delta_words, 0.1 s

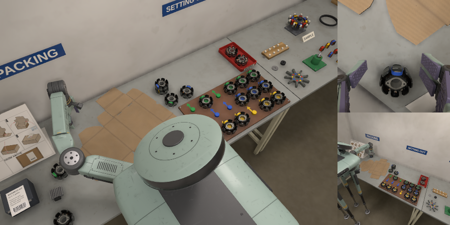R -509 1152 773, 1 100 -1, -16 -1 -99, 93. Base. Camera 1225, 0 82 58, 100 0 0

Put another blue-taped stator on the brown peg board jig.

R left 52 down 11 away 4 tipaway 1 tipleft 1 B500500500
